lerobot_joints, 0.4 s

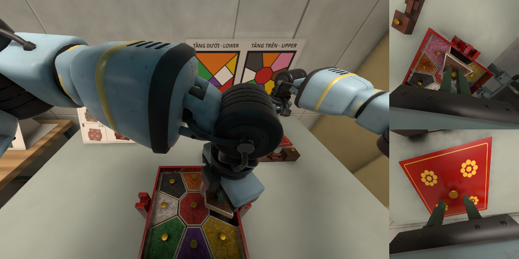R joints 127 32 -102 52 -82 77 13, 703 -326 73, 15 2 -99, -12 99 0, 44. L joints 144 4 -95 110 -70 80 35, 344 -59 147, 0 0 -100, -92 -38 0, 13. Torso joints 342. Base. Head 0 41. Camera 220 -1 450, 75 0 -66, 0 -100 0
{"right_j1.pos": 127.2, "right_j2.pos": 32.1, "right_j3.pos": -102.2, "right_j4.pos": 52.2, "right_j5.pos": -82.3, "right_j6.pos": 77.2, "right_j7.pos": 12.6, "right_grip.pos": 40, "left_j1.pos": 144.0, "left_j2.pos": 3.8, "left_j3.pos": -94.8, "left_j4.pos": 109.6, "left_j5.pos": -69.7, "left_j6.pos": 79.8, "left_j7.pos": 35.4, "left_grip.pos": 11, "t1.pos": 342.2, "forward.pos": 0.0, "left.pos": 0.0, "turn_left.pos": 0.0, "pan.pos": 0.1, "tilt.pos": 41.5}

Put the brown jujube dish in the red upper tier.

{"right_j1.pos": 126.6, "right_j2.pos": 31.5, "right_j3.pos": -102.1, "right_j4.pos": 51.0, "right_j5.pos": -82.5, "right_j6.pos": 76.5, "right_j7.pos": 12.0, "right_grip.pos": 40, "left_j1.pos": 142.5, "left_j2.pos": 1.7, "left_j3.pos": -96.5, "left_j4.pos": 109.4, "left_j5.pos": -72.0, "left_j6.pos": 77.6, "left_j7.pos": 37.7, "left_grip.pos": 0, "t1.pos": 342.2, "forward.pos": -0.2, "left.pos": 0.0, "turn_left.pos": 0.0, "pan.pos": 0.1, "tilt.pos": 41.5}
